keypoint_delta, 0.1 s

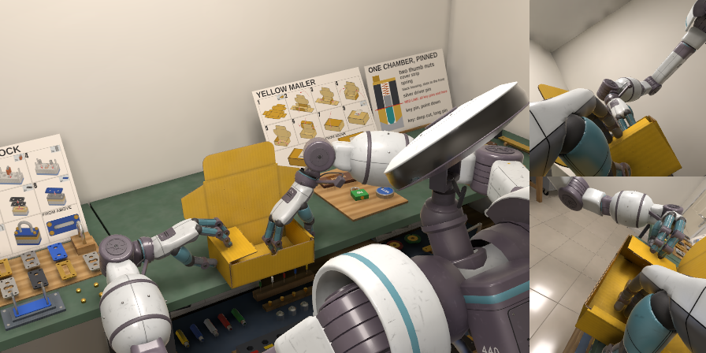R 27 942 1460, 10 99 3, -90 10 -43, 57, tips 21 20 153, 30 97 154, 6 97 154. L -167 900 1382, 70 64 33, -58 77 -27, 43, tips 21 -27 153, 30 -89 155, 6 -92 155. Base. Camera 1849, -2 45 89, 100 5 0

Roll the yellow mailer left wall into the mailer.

R499507500507498504499502501t500500500i500505501m500500500 L500515501501496501496504499t500499500i500501500m500506498 B500500500
